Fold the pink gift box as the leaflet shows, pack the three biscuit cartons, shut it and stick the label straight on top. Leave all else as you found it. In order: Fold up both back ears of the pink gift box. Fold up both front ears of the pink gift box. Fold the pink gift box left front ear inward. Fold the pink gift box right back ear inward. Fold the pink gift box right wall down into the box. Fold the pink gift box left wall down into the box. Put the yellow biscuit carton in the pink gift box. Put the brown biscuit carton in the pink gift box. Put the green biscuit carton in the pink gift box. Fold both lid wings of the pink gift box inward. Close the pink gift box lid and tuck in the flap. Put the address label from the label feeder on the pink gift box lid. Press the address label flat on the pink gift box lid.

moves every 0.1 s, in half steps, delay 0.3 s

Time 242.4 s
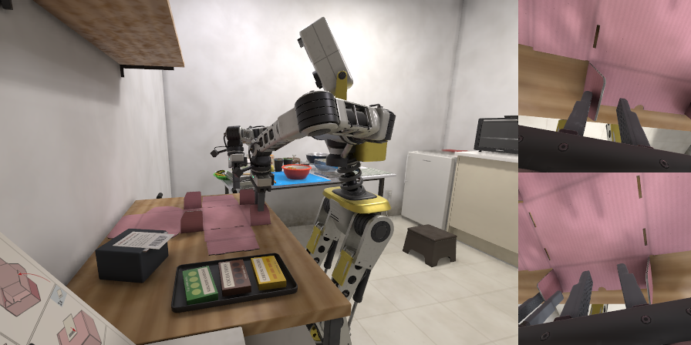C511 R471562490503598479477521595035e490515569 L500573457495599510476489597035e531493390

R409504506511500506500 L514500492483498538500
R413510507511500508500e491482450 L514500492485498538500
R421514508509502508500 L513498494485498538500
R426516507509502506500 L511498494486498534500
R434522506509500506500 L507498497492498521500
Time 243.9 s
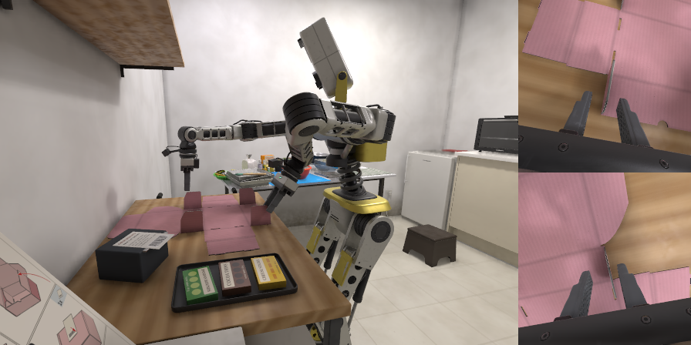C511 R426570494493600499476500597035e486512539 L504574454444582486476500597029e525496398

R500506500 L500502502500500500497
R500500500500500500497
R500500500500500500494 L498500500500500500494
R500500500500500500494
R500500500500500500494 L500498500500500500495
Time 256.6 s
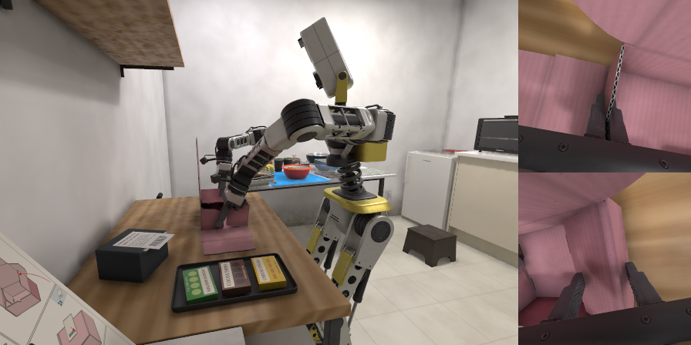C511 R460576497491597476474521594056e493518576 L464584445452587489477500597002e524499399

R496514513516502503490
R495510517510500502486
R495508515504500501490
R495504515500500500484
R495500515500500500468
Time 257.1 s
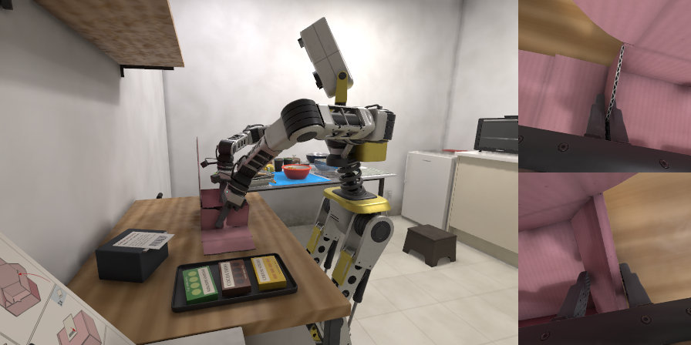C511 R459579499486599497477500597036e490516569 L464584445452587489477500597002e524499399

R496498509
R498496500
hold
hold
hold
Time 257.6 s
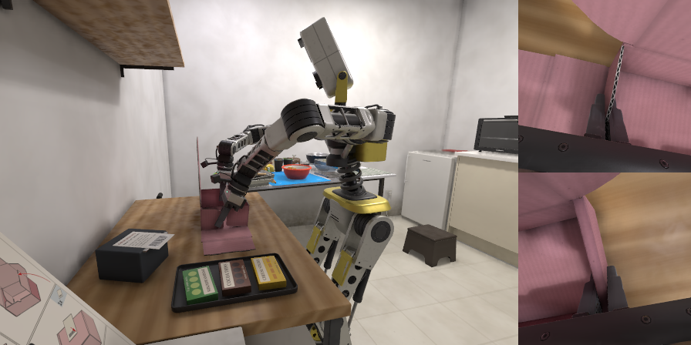C511 R459580502486599497477500597009e491516571 L464584445452587489478500597002e524499399

R496504499496500509508
R494508499494500521500
R494512499492500533500
R494518499492500531500
R494526501494500523500
R496532501495500515500
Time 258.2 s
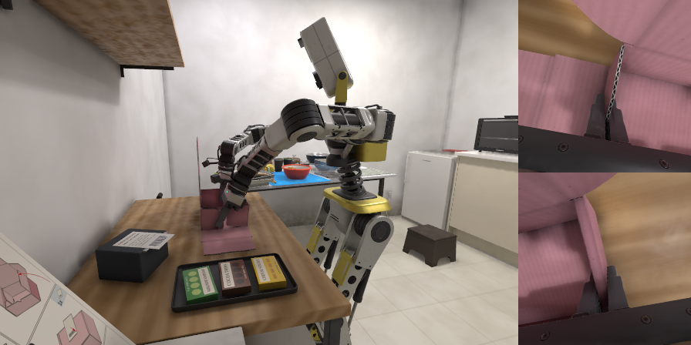C511 R458580502472596494477500597009e492517574 L464584445452587489477500597002e524499399

R497534504
R499536506500500500508
R499534506500500498500
R499532508
R501532508
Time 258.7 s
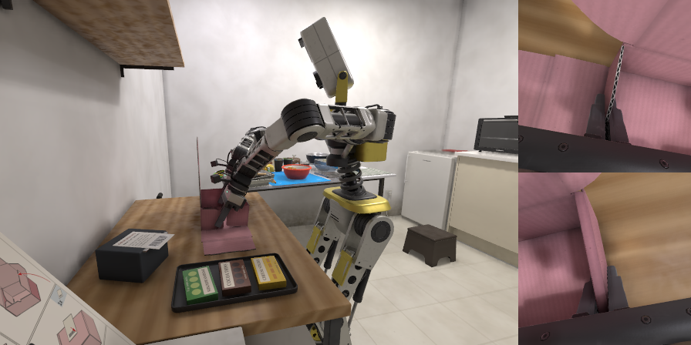C511 R457584502459591490477500597009e493520576 L464584445452587489477500597002e524499399

hold
hold
L502516502500500502522
L502518502
L502520500
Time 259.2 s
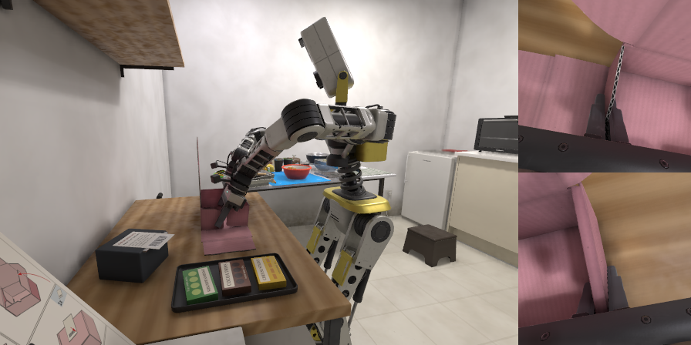C511 R457584502460591490477500597009e494520576 L464584445452587489477500597002e524499399

L502520500
hold
hold
R499532508
R498536510
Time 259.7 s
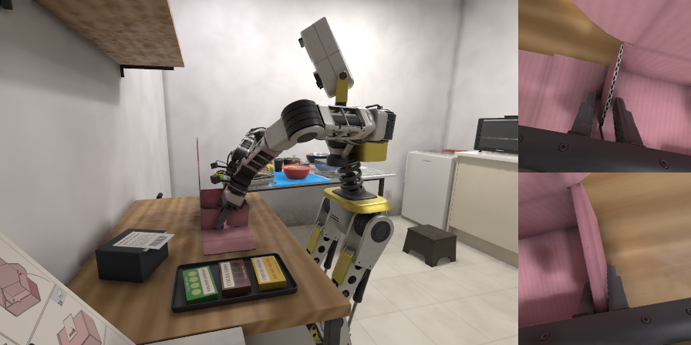C511 R457584502460591490477500597009e494520576 L464584445452587489478500597024e524499399

R498540510
R498542510
hold
R498538510500500502509
hold
hold
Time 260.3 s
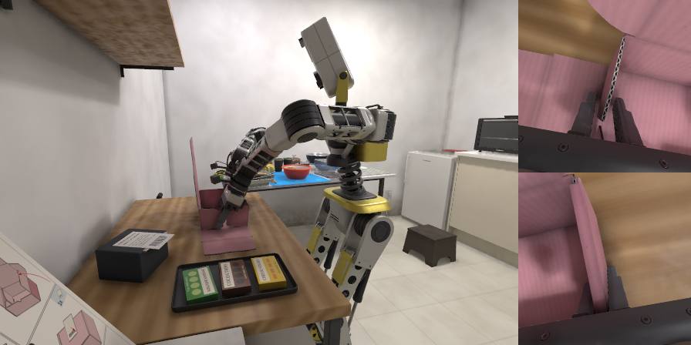C511 R458585502461592490477501597010e494520576 L464584445452587489477500597024e524499399

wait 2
R499520506500500502490
R500504500500500500500e500496502 L506512499
R498500500e498494500 L518484503
L530452505
L533422506
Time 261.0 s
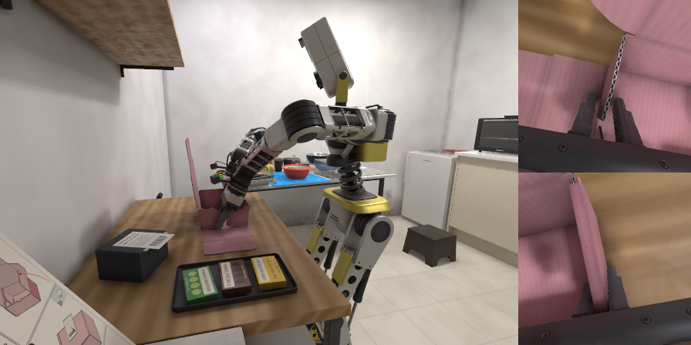C511 R458585502462592490477501597009e493520576 L464584445453587489477500597024e524499399

L536414503502502502500
L531422477515506497500
L523438449528508493500e584468420
L521460429534510492500
L520480422534510492476
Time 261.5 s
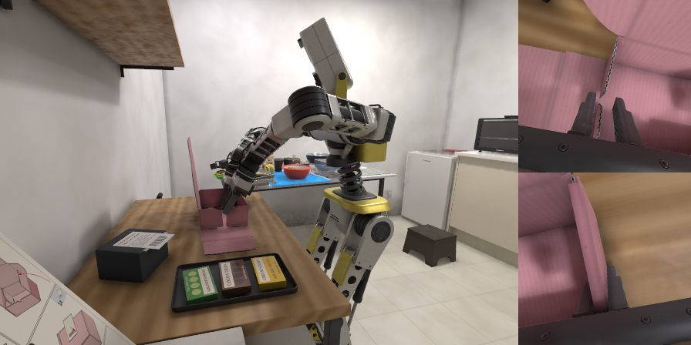C511 R457585502462592490477501597009e493519576 L472568446452587491479498598024e532489390

L516494422534510494500
R500500500498500500500 L516502424532510494500
R500500500492500499500 L516508426530510493500
R500500500486500497500 L515514430528510493500
R500500502482500497500 L514520435525508494500
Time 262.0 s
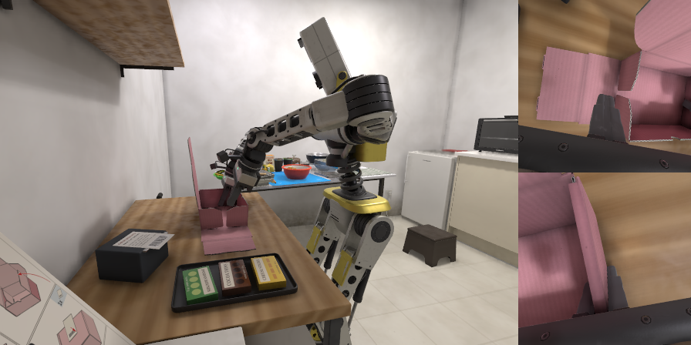C511 R458585502462592490477501597009e493519576 L478560426458588523486469594000e558493371

R500500502482500497500 L513524441525508494500
R500500500483500495500 L511530449523508494500
R500500500485500495500 L508538457521508494500
R500502502490500498500 L506544469521508496500
L504546480521506498500
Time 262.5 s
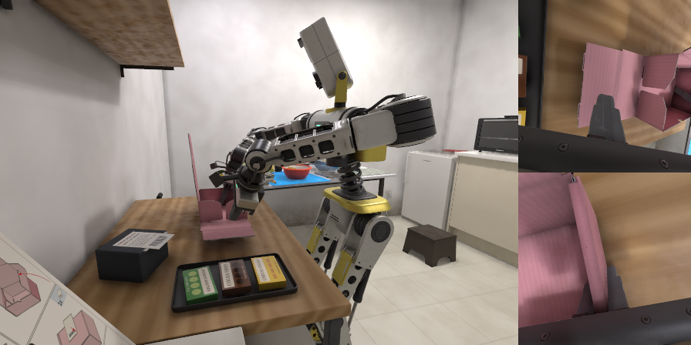C511 R457585502464591478477514596009e497520583 L481565408466581548491447584000e568502367

L501548494519506497500e474526509
L498544512517506497500
L490530543513504498500
R500500500 L485514569510502500500
L482498576514502503500
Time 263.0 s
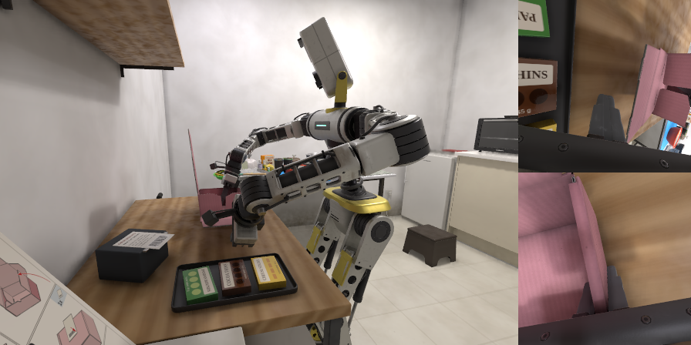C511 R457585502466590473477520595009e498520584 L482578403473570566494430571000e563510369

R500500500502500502500 L483486570517502505500
R500500498509500504500 L484472564521502506500e493528507
R500502498519500506500 L485462560522502504524e501534506
R498502498523500506500 L486464554520502504500
R498502498523500506500 L487468547513502504500
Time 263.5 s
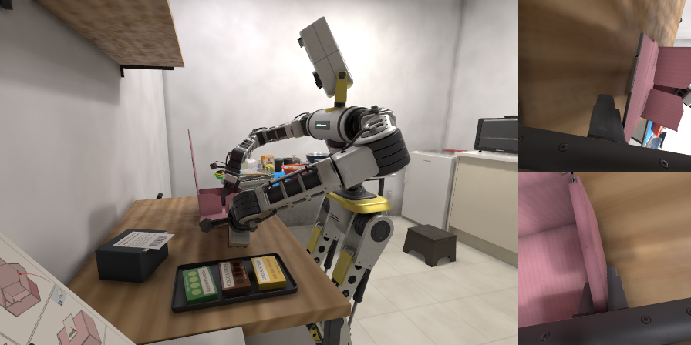C511 R457585502465590475477518596009e497520583 L478577420473561575497422562000e559516372

R500502500515500505500 L493480529508502503500
hold
hold
R500502500
hold
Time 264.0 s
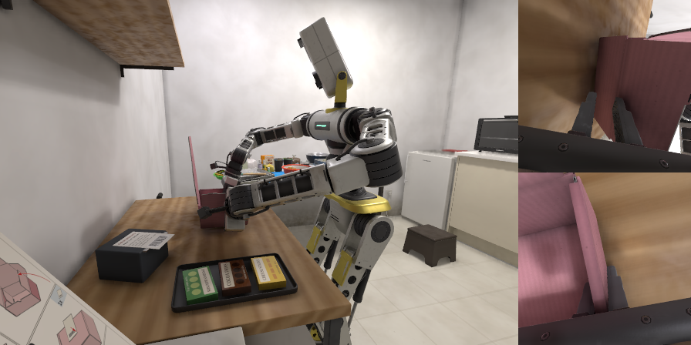C511 R457585502462592489477502597009e494520577 L475570431473550582500414552024e557519373

hold
L494490523496500499532
L486480546492500499500
L484480556488498498500
L484488552485496495500
L487494547481496494500
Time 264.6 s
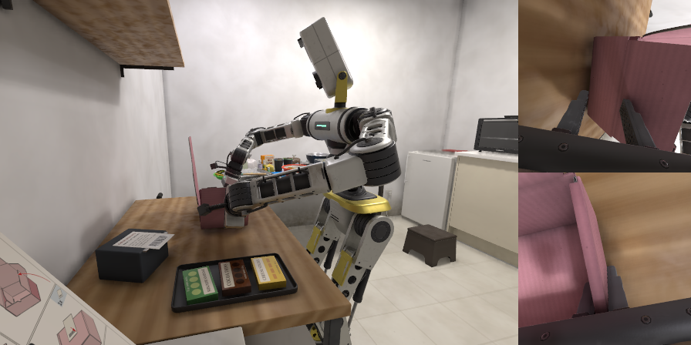C511 R458585502462592489477502597009e494520577 L473567437473553580499417555055e555518373

L491498541479498494500
L494502535475498493500
L494510531471496493500
L496518524467496492500
L499522518465496492500
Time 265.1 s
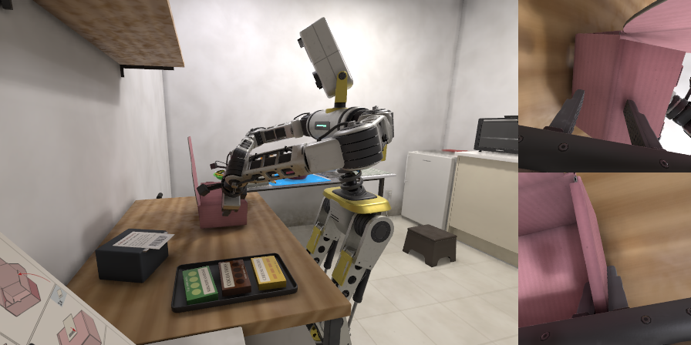C511 R457585503462592490477501597009e494520577 L471566447474568569494428569055e547509377

L500526510465494492500
L501528506465494492500e456452543
L500528502463494491500
L500528500463496491500
L500526500463496491500
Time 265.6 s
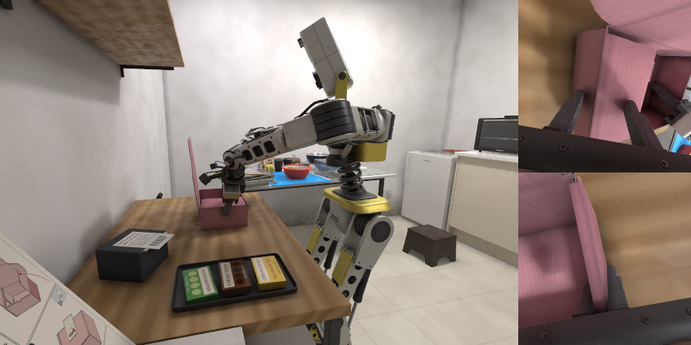C511 R458585502462592490477500597009e494520577 L470571451477587543486453587056e535497386

L502526498463494491500
L502524498465494492500
L501522496469496492494
L502516490475498493500
L503510486483498495482
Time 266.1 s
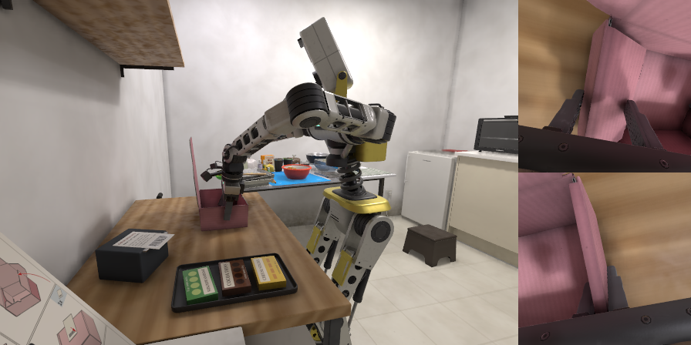C511 R458585502462592490477500597009e493520576 L471577452483598510479486597056e525490400

L503506484
L504504487498500500490
L505504483500500500483
L503500486500500500490
L503500486498500500490
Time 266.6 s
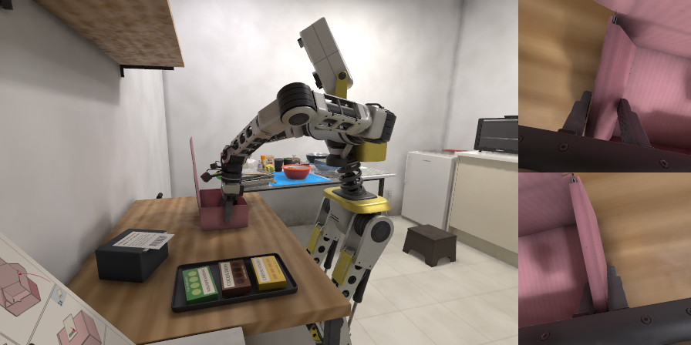C511 R458585502462592490476501597009e493520576 L471580448486599497477500597027e522489405

L502498488496500499490
L501500492494500499490
L501502494494500499490
L501502494494500499490
L501502496496500499491
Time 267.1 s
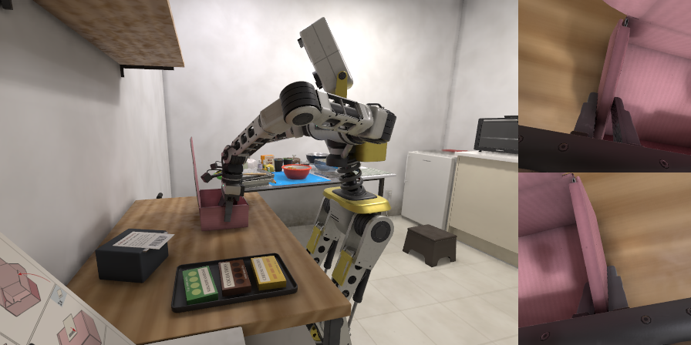C511 R458585501462592490477501597009e493520576 L472579447486599499477498597019e523489403

L501502496496500499492
L500502498496500499493
L500502498498500500494
L500502500498500500494
L500504500498500502500
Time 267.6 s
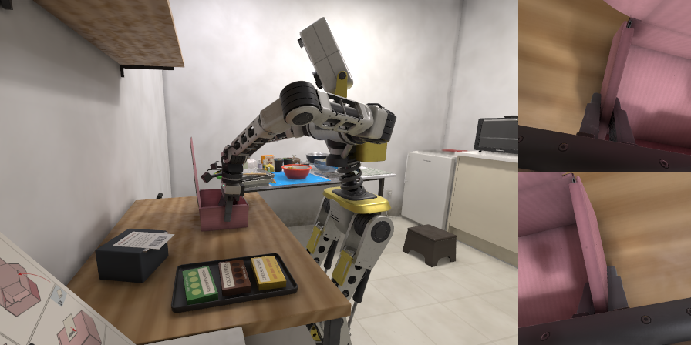C511 R458585502462592490477501597009e493520576 L472579446486599498477499597009e523489403

L498506500496500511500e501506496
L496512499494500521500e504512489
L494520499493500529509e508520481
L494526499492500531500e505526485
L498534498495500528500
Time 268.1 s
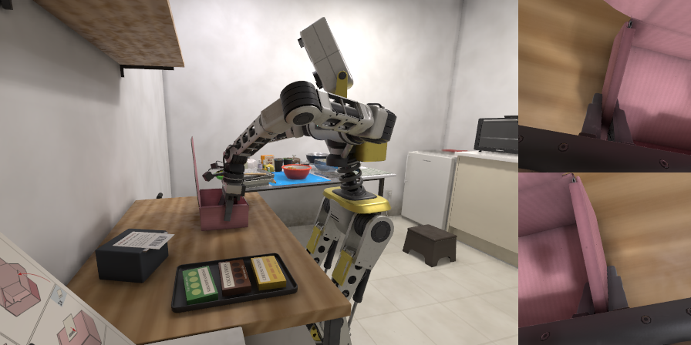C511 R458585502461592490477501597009e494520576 L472579446479598495477500597009e524489402

L498528498496500520500
L503526496
L503530494500500502500
L503528492
L504532491e501530492
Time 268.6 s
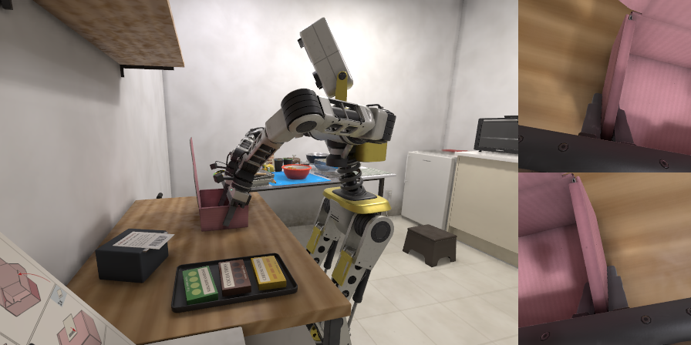C511 R458585502462592490477501597009e493520576 L470584446460591490477500597010e524494400

L504536491e501538492
L504540491e504534491
Le501530496
L502538488
hold
